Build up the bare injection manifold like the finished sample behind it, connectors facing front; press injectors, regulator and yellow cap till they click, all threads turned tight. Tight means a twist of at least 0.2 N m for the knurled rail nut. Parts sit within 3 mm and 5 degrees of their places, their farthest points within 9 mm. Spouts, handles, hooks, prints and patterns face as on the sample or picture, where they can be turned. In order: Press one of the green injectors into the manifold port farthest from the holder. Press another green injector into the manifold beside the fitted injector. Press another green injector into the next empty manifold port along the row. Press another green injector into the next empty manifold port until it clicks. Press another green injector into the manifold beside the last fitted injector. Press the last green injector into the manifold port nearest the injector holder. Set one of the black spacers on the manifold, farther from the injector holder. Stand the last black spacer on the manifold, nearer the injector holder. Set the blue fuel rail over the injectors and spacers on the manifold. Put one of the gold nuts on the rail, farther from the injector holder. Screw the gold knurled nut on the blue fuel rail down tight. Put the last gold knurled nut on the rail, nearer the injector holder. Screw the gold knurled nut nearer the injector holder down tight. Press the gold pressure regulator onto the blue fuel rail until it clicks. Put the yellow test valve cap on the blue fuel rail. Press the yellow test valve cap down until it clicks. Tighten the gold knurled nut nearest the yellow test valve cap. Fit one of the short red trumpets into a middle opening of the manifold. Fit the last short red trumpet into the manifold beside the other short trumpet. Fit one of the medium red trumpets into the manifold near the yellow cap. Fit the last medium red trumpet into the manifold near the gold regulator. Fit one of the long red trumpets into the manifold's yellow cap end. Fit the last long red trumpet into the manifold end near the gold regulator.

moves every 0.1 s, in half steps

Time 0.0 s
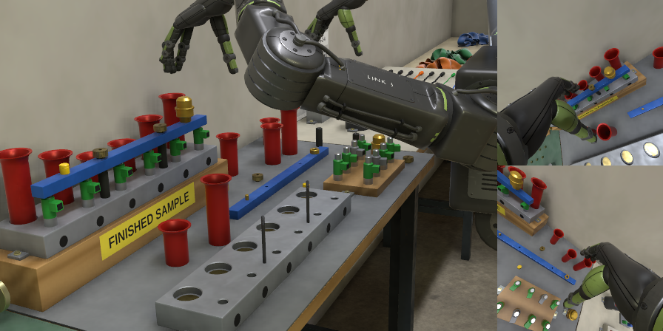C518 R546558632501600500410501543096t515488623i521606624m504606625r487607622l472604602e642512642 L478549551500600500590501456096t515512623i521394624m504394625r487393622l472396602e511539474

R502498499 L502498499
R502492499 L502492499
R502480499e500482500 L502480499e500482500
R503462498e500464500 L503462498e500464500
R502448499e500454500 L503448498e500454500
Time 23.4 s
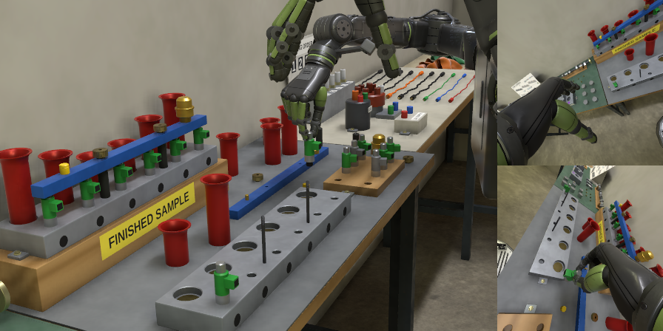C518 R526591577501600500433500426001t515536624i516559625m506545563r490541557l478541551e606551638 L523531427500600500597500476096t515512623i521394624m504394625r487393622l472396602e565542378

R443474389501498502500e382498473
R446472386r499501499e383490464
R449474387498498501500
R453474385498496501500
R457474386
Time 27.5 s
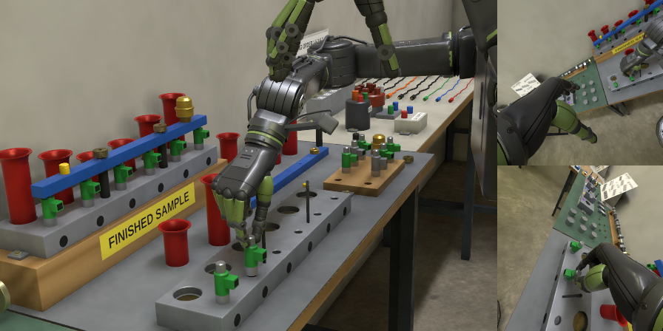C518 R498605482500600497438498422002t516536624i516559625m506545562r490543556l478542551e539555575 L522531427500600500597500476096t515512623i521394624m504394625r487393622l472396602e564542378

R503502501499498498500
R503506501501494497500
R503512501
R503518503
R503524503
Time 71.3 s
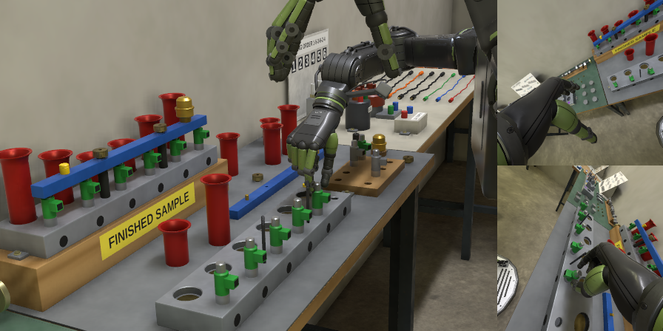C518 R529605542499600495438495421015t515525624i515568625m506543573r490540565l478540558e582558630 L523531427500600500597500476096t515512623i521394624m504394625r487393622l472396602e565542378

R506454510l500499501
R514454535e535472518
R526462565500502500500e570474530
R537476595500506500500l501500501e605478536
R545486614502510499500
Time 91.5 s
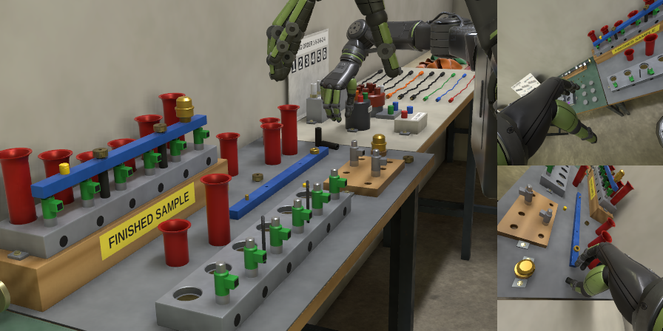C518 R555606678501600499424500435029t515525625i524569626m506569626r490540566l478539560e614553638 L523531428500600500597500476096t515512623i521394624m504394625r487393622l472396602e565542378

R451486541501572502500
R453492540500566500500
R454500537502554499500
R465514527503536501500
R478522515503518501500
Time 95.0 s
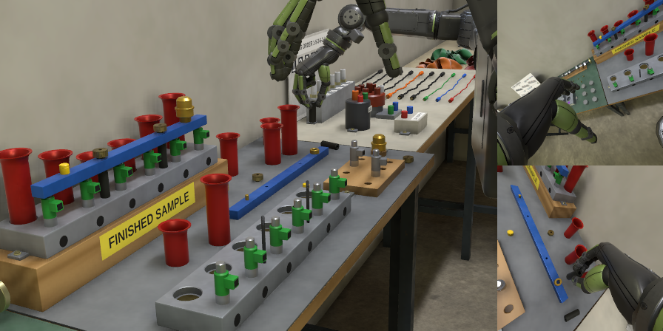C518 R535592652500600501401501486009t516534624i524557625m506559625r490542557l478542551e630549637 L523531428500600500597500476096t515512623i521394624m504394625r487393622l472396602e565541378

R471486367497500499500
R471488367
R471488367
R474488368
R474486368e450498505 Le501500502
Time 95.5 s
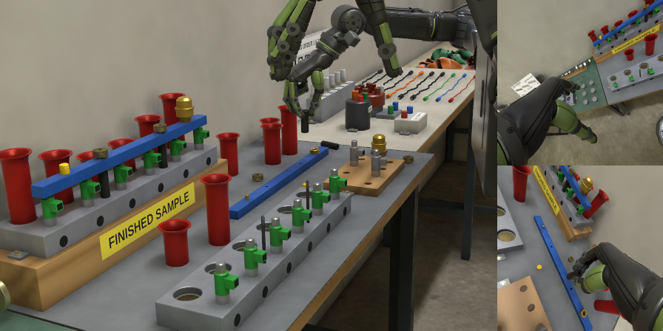C518 R528589617501600501401501486009t516534624i524557625m506559625r490542556l478542551e626549638 L523531427500600500597500476096t515512623i521394624m504394625r487393622l472396602e565541378

R473486371499500498500e435498504
R473486371e420496499
R475490370e411496497
R475486370497500499500e396492487
R473486371e386490478
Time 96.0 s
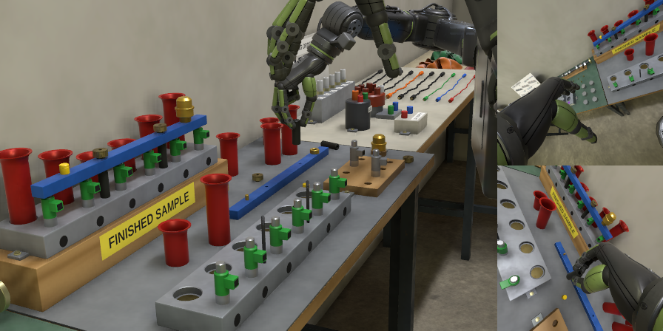C518 R521586582502600501401502486009t516534624i524557625m506559625r490542556l478542551e604548637 L523531427500600500597500476096t515512623i521394624m504394625r487393622l472396602e565542378

R473488371e380490468
R475488370e377486454
R476488372e378482441
R476486372499500498500
R475486370
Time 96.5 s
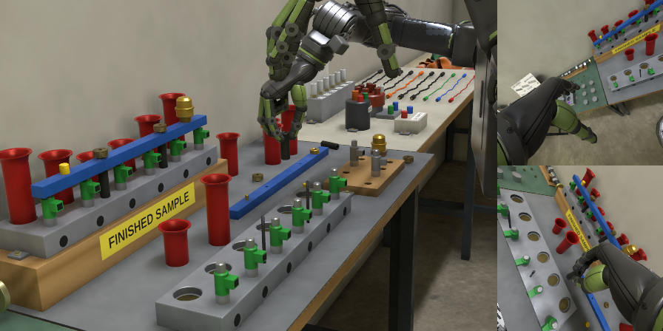C518 R514583548503600501401503486009t516534624i524557625m506559625r490542556l478542551e571544624 L522531427500600500597500476096t515512623i521394624m504394625r487393622l472396602e565541378

R476486372
R475486372e405480395
R477486371e418478390
R477488371e430478383
R476490374
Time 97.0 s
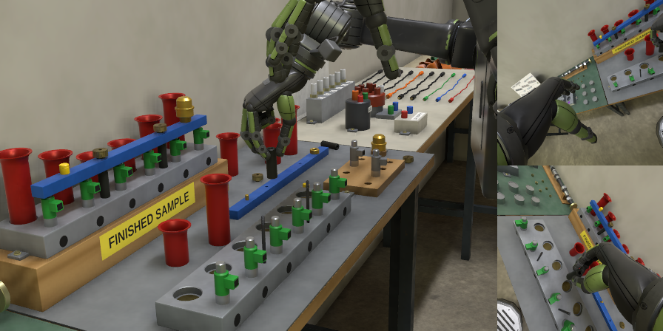C518 R506580513503600501401503486009t516534624i524557625m506559625r490542556l478542551e547539595 L522531427500600500597500476096t515512623i521394624m504394625r487393622l472396602e565542378

R479496381
R482506395
R487516428
R493524460
R499520486
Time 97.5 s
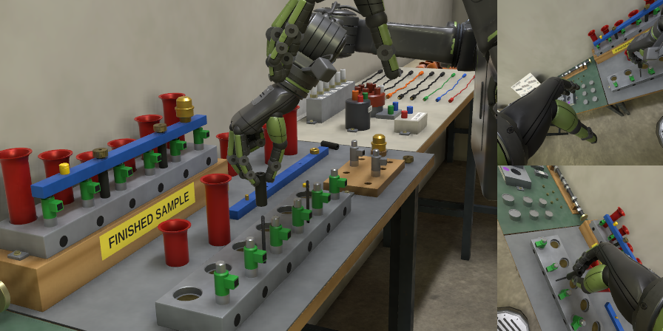C518 R502584492503600501401503486009t516534624i524557625m506559625r490542556l478542551e539540573 L522531427500600500597500476096t515512623i521394624m504394625r487393622l472396602e565541378

R501512497
hold
hold
hold
hold
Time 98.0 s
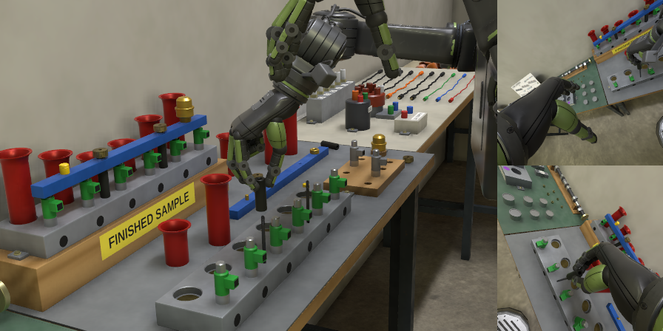C518 R502585491503600500401503486009t516534624i524557625m506559625r490542556l478542551e539541572 L522531427500600500597500476096t515512623i521394624m504394625r487393622l472396602e565541378

hold
R506498504
hold
hold
hold
R503502503
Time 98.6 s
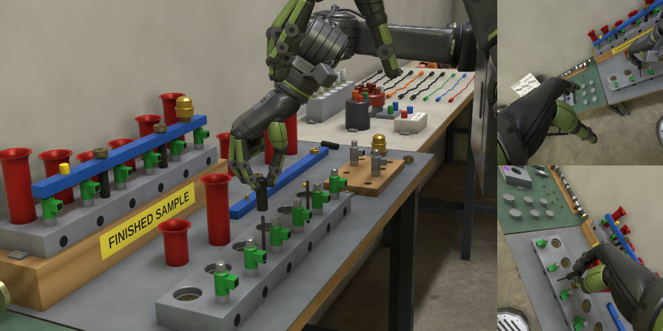C518 R503585492503600500401503486009t516534624i524557625m506559625r490542556l478542551e539541572 L522531427500600500597500476096t515512623i521394624m504394625r487393622l472396602e565541378

R506508504501500502500
R506516504e500500500
R505520502501500502500
R503514501
R503508501
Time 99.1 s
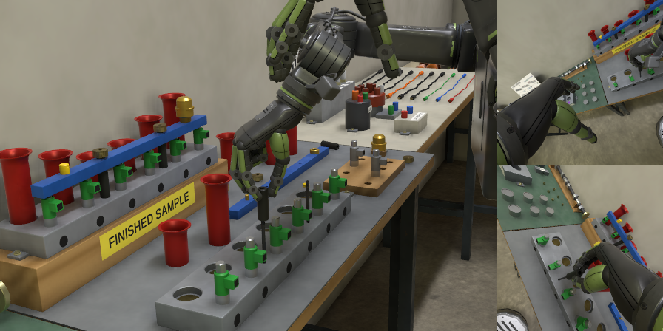C518 R503590492502600501401502486009t516534624i524557625m506559625r490542556l478542551e539542573 L522531427500600500597500476096t515512623i521394624m504394625r487393622l472396602e565541378

hold
hold
hold
R503502501
R501508502
R503526501
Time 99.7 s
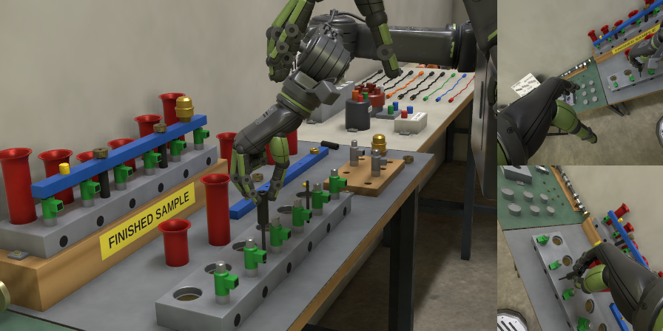C518 R503591492501600501401502486009t516534624i524557625m506559625r490542556l478542551e539543573 L522531427500600500597500476096t515512623i521394624m504394625r487393622l472396602e565541378

R503544501
R503558501
R503560503
R503550501
R503536501
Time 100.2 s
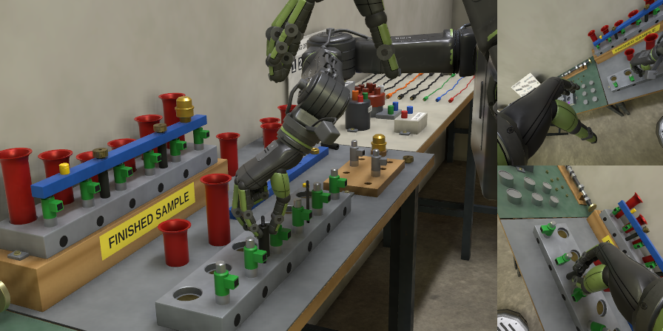C518 R503606492502600501401502486009t516534624i524557626m506559625r490542556l478542551e538551573 L522531427500600500597500476096t515512623i521394624m504394625r487393622l472396602e565541378

R503520501
R503510503
hold
hold
Rt500508498i499495499m500496499
R503496501t500503499i500498499m500499499
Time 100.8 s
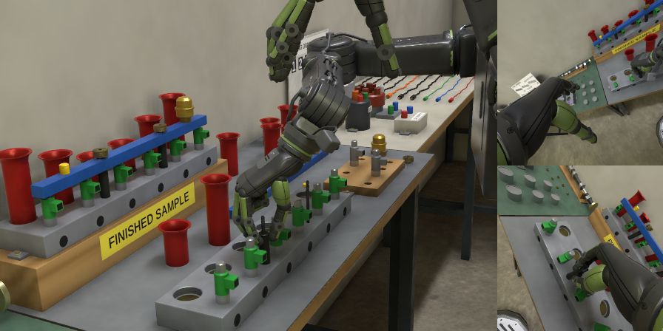C518 R503608492502600500401502486009t516534624i524557626m506559625r490542556l478542551e538553573 L522531427500600500597500476096t515512623i521394624m504394625r487393622l472396602e565541378

Rt500499500i500501500m500501500
Rt500497500i500503500m500503500
Rt500495500i500505500m500505500
Rt500492500i500511500m500508500r500500503l500498504
Rt500495500i499508500m500506500r500499504l500499503
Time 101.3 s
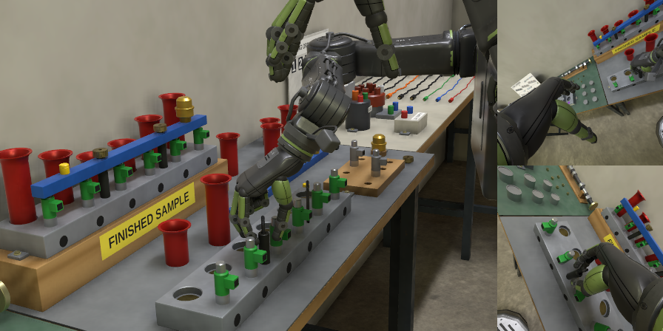C518 R503608492502600501401502486025t516527624i525566626m506567625r490542558l478541553e538553573 L522531427500600500597500476096t515512623i521394624m504394625r487393622l472396602e565541378

Rm500503500r500500505l501498506
Rt499500500i499500500r500500504l500500503
R501494502r500500503l500500503
R501488502r500500502l500500502e499488498
R503474501r500500502e499478496
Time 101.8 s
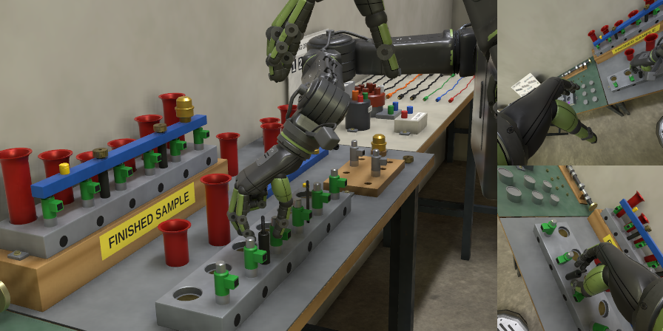C518 R503606492502600501401502486027t515526624i523568626m506568625r490542563l478540558e538552573 L522531427500600500597500476096t515512623i521394624m504394625r487393622l472396602e565541378

R503460501
R503450501r500499501l501500501
R503448503r500499501
R503462503
R503480501r500499501l500499501
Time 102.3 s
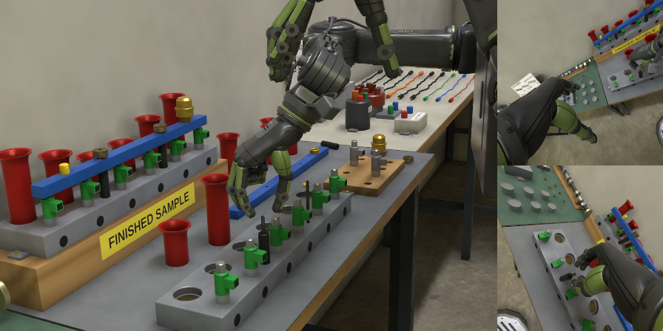C518 R503596492502600501401502486027t515526624i523568626m506568625r490541565l479540559e538546573 L523531427500600500597500476096t515512623i521394624m504394625r487393622l472396602e565541378

hold
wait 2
Rt500499500i500502500m500499500
Rt500491502i499511502m499491494
Rt500478502i496525502m499481478
Rt500469499i495531498m500477460
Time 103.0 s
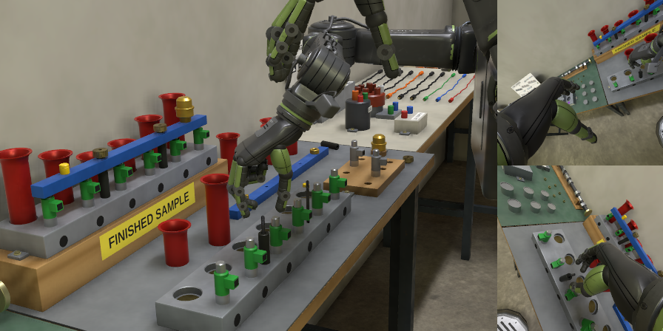C518 R503596492502600501401502486038t515516626i522582628m506556616r490540566l479539560e538546573 L522531427500600500597500476096t515512623i521394624m504394625r487393622l472396602e565541378

Rt501472497i496524496m499488462
Rm501496478
Rt500493498i496507497m501498492
Rm501500495
hold
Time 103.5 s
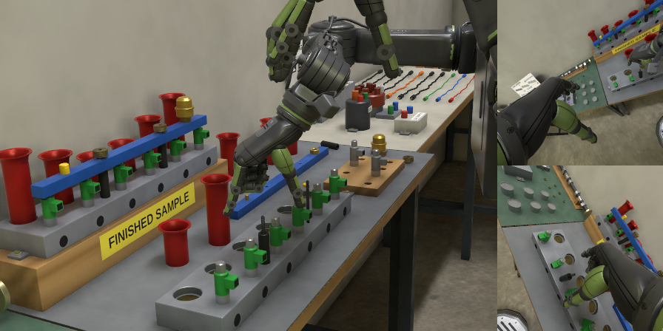C518 R503596492502600501401502486069t515488623i516602625m506543577r490540566l479539560e538546573 L522531427500600500597500476096t515512623i521394624m504394625r487393622l472396602e565541378

hold
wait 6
Rt500502501i500499500
R503492503t500517501i500489500
R505486507t500516501i500490500
R508478525t500512500i500492499
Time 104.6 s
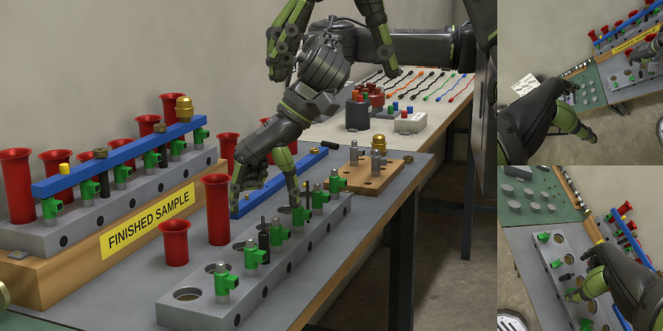C518 R503594493502600501401502486051t515502625i515591626m506544575r490540566l479539560e539545573 L522531427500600500597500476096t515512623i521394624m504394625r487393622l472396602e565541378

R515474550t500511500i500491500
R523482581503498501500t500512500i500489500e521484576
R531492606507496502500t500512500i500489500
R535502622509494501500t500510500i500489500
R536508624511492500500t500509500
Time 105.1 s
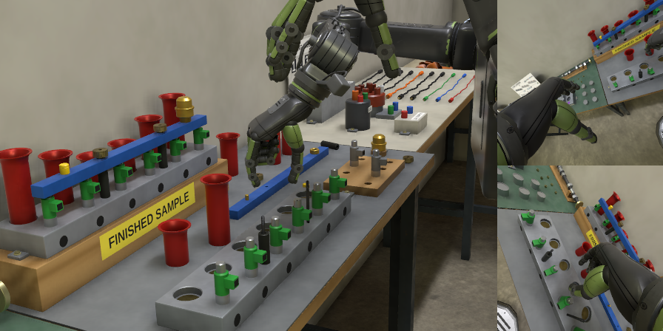C518 R509591515500600504401501483027t515518625i515576626m507544575r490540566l479539560e546543594 L522531427500600500597500476096t515512623i521394624m504394625r487393622l472396602e565541378

R535510622513490501500t500507500i500494500e562496598
R537510621514488503500t500503500i500496500e572496596 Le504500500
R538510623517488504500t500501499i500495499e581502591
R538510623519486505500t501506498i501491498m500500498r500500498l500501498e592500586
R538514623521486505500t500501500i499500500m499500500r499500500l500501500e601504581
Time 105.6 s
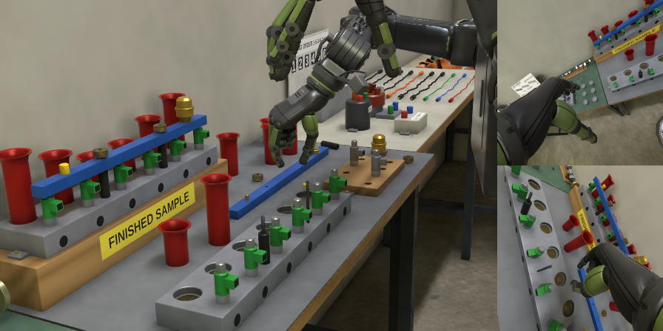C518 R518595548495598518404501473014t515526624i516566625m507544574r490540565l478539559e567543620 L523531427500600500597500476096t515512623i521394624m504394625r487393622l472396602e565541378

R535512622519486505500i500503501r500500501e610510571
R534508620520484507500m500500501r500500501l501500501e623510566
R537512621523484508500i500501500e632514556
R539512620523484508500e640518544
R538514623521484509500e649518529
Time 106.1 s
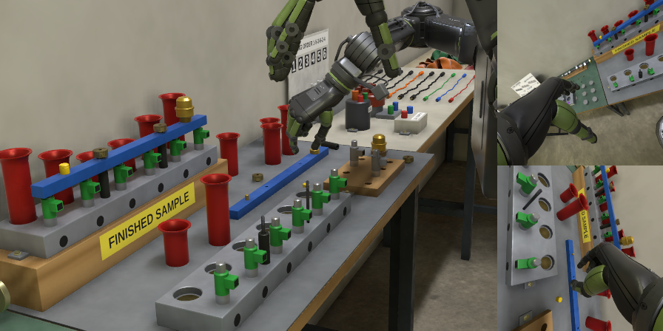C518 R526597578486593534408500460016t515525624i515568626m506544574r490540566l479539560e600546637 L523531427500600500597500476096t515512623i521394624m504394625r487393622l472396602e565541378

R538514623521482511500
R538512623521482511500
R538512623521484511500
R536512624520484512500
R536512624520484512500
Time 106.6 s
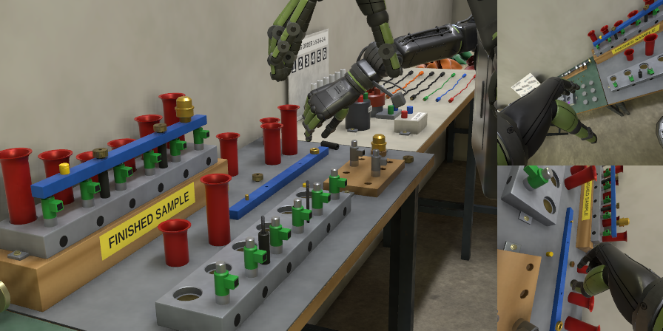C518 R535601614469582548416500445016t515525624i515568625m506544574r490540566l479539560e638551635 L523531427500600500597500476096t515512623i521394624m504394625r487393622l472396602e565541378

R536512624518484512500
R533514618515486511500e566496472
R531512612514488509500
R529510607513490510500
R529510602512492508500e523514487 Le500498500
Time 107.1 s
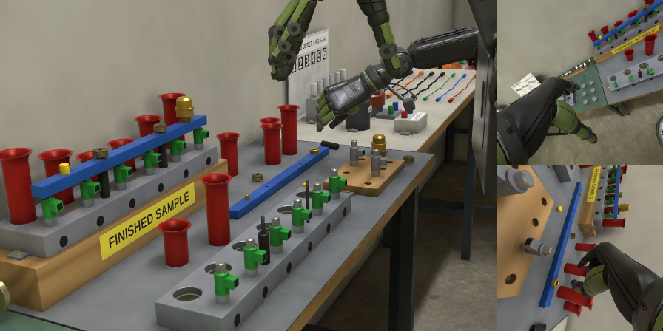C518 R544605645455572553423500436016t515525624i515568625m506544574r490540566l479539560e654549629 L523531427500600500597501476096t515512623i521394624m504394625r487393622l472396602e565541378

R527512601509492507500e515542490
R526518606507490506500e506554493
R530526609507492506500e490546502
R526536599506494504500e481538505
R520544578505496502500
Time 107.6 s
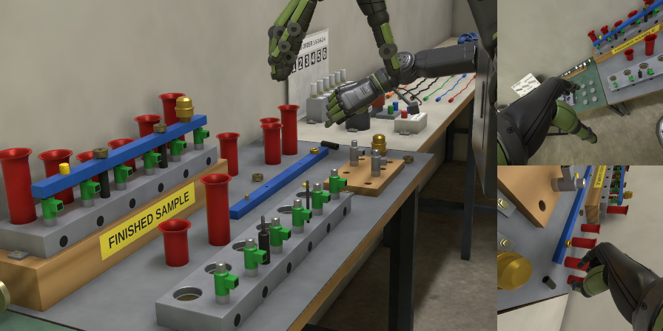C518 R551611673448566554428499431016t515525624i515568625m506544574r490540566l479539560e654561628 L523531428500600500597501476096t515512623i521394624m504394625r487393622l472396602e565541378

R509540546
R505534519
R501520504
R500508500
hold
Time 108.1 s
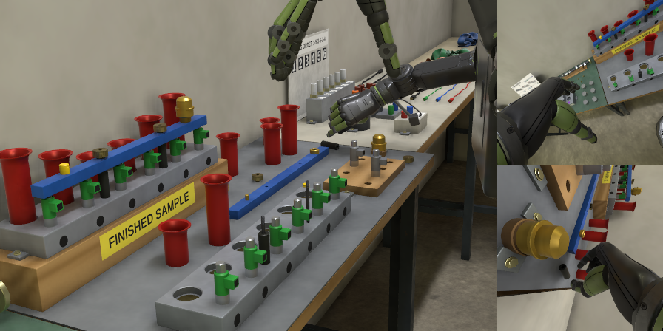C518 R552618680447565554428500430016t515525624i515568625m506544574r490540566l479539560e651564629 L523531428500600500597500476096t515512623i521394624m504394625r487393622l472396602e566541378

hold
hold
hold
hold
R496498495
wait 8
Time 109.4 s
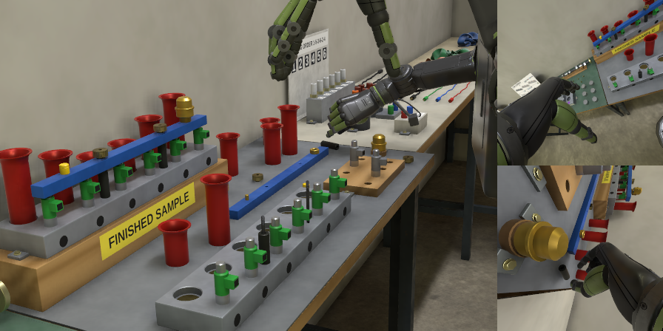C518 R552618679447565555428500430016t515525624i515568625m506544574r490540566l479539560e651564629 L523531428500600500597500476096t515512623i521394624m504394625r487393622l472396602e566541378

R499502498
R501508497
R502522499499498498500
R504534499499496498500
R502534499
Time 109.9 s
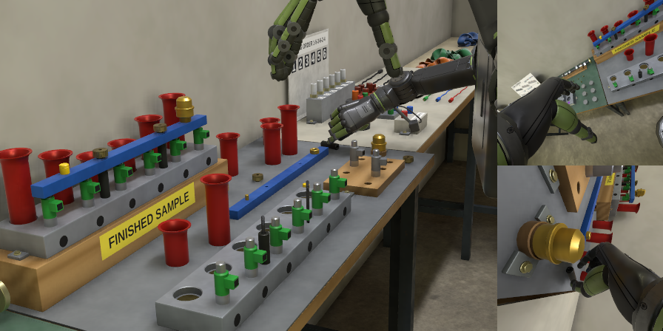C518 R552624679446566553429500429016t515525624i515568625m506544574r490540566l479539560e650565629 L523531428500600500597500476096t515512623i521394624m504394625r487393622l472396602e566541378

R502526499
R500516500
R499508498
hold
hold
Rt500505500i500495500
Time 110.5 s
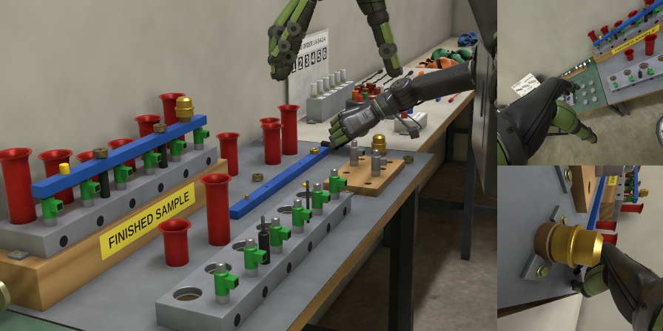C518 R552627679446565553429500429016t515525624i515568625m506544574r490540566l479539560e649567629 L523531428500600500597500476096t515512623i521394624m504394625r487393622l472396602e566541378

hold
Rt500505500i500495500
Rt500504500i500495500
Rt500504500i500495500
Rt500504500i501494500
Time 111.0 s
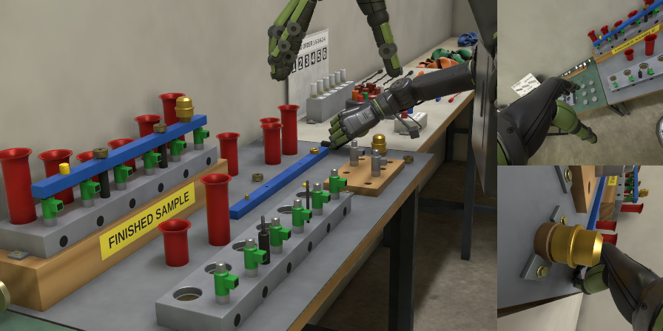C518 R553627679446565553429500429006t515531625i515561626m506544574r490540566l479539560e649567629 L523531428500600500597500476096t515512623i521394624m504394625r487393622l472396602e566541378

Rt500502499i500497499
Rt500506498i501493498m500500498r500500499l500500499
Rt501511497i502490496m500500497r500500497l500500497
Rt501512496i502489496m500500497
Rt501512496i502489496m500500497r500500497l501500497
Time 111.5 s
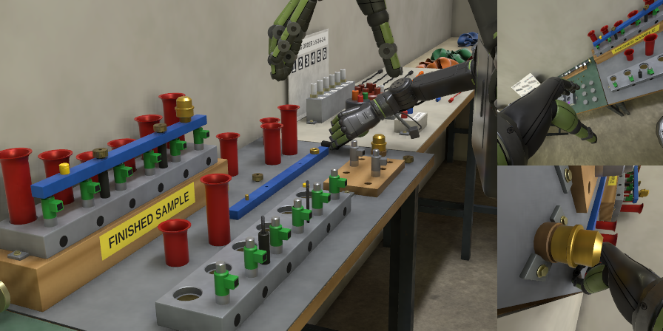C518 R553627679446565553429500429004t515532624i516559625m506544572r490540564l479539557e649567629 L523531428500600500597500476096t515512623i521394624m504394625r487393622l472396602e566541378

Rm500500497r500500497
Rm500500497r500500497l501501498
Rm500500497r500500497l500500498
hold
Rt501511497m500500497r500501497l500500498
hold
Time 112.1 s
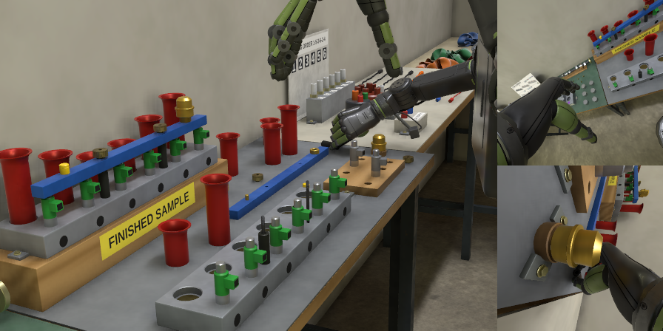C518 R552627679446565553429500429004t515533624i516559625m507544567r490540559l479540554e649567629 L523531428500600500597500476096t515512623i521394624m504394625r487393622l472396602e566541378

Rm500500497l500501498
R500494500
R499488498m500501498r500501499l500501499
R496472484
R491456467499502498500
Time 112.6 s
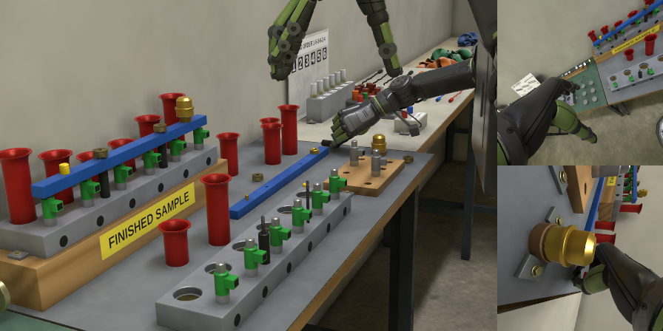C518 R552624678446566553430500429005t515533624i516559625m507545563r490541557l478541551e650566629 L523531428500600500597500476096t515512623i521394624m504394625r487393622l472396602e566541378

R486450437493504494500t502512497r499501499l500501499
R480450411490506491500
R476456400487510488500
R475464403484512487500
R475470404481512484500
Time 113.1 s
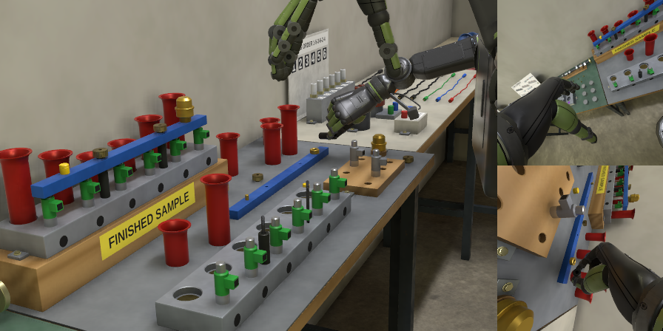C518 R548613656456575550425500434004t516533624i516559625m507545563r490542556l478542551e654552629 L523531427500600500597500476096t515512623i521394624m504394625r487393622l472396602e566541378

R477472408478514483500
R476472411476516482500
R474468407470520479500
R473466399465522477500
R472466395461524477500
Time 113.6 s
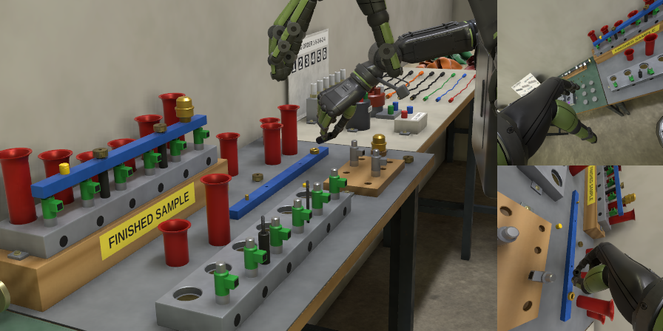C518 R543606630479591535416501446004t516533624i516559625m507545563r490542556l478542551e646547633 L523531427500600500597500476096t515512623i521394624m504394625r487393622l472396602e566541378

R472466397459526477500
R472466397455526479500
R473468399453526480500
R476470400454526482500
R476470400455526483500
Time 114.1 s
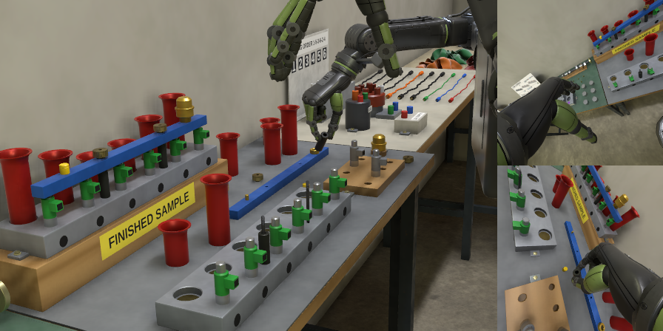C518 R537598601502600499406502467004t516533624i516559625m507545563r490542556l478542551e629549637 L523531427500600500597500476096t515512623i521394624m504394625r487393622l472396602e566541378

R475468398454524486500
R477470397453524490500
R478470395456524492500
R477470393457522493500
R477470393460520496500
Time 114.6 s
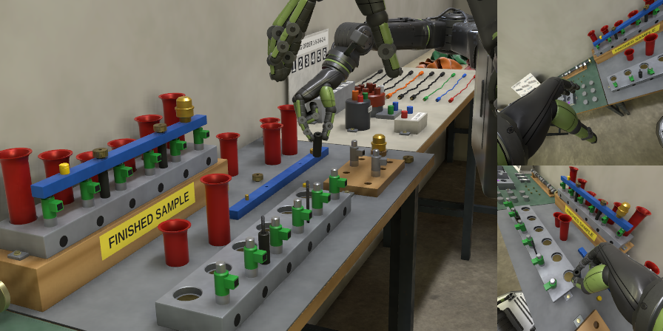C518 R531590572507591458401502488004t516533624i516559625m507545563r490542556l478542551e615551638 L523531427500600500597500476096t515512623i521394624m504394625r487393622l472396602e566541378

R478470390464520497500e433502494
R478470388470518499500e423500490
R477472387474514499500
R481484398480510499500
R485494412487506501500
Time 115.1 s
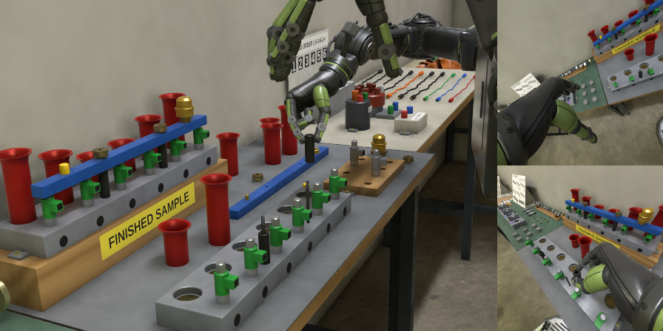C518 R525583541502577436400503501004t516533624i516559625m507545563r490542556l478542551e593553635 L523531427500600500597500476096t515512623i521394624m504394625r487393622l472396602e565541378

R488508442
R495518470
R501516491
R502508499
hold
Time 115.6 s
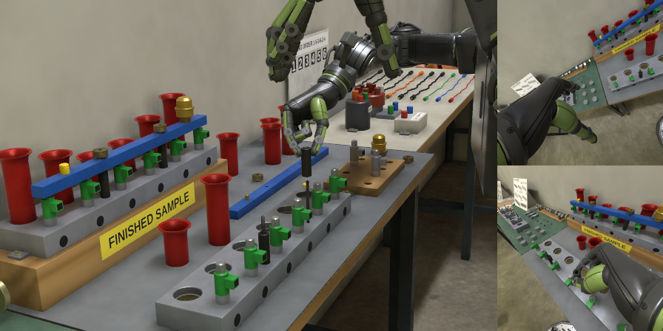C518 R523586533500575434400502502004t516533624i516559625m507545563r490542556l478542551e585557631 L523531427500600500597500476096t515512623i521394624m504394625r487393622l472396602e565541378

hold
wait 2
R503498503
R506498504
hold
hold
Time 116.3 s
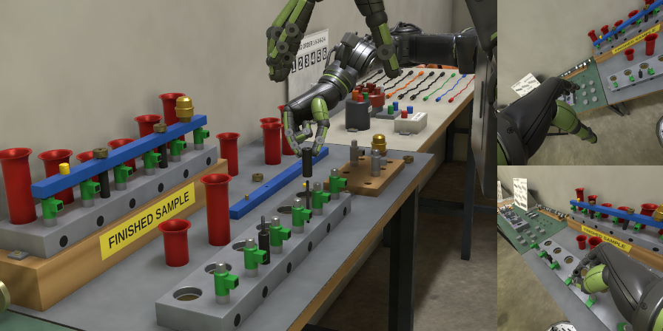C518 R523586533500575434400502502004t516533624i516559625m507545563r490542556l478542551e585557632 L523531427500600500597500476096t515512623i521394624m504394625r487393622l472396602e565541378

hold
R503504501501502502500
R503508503503504503500
R503514503
R503520501
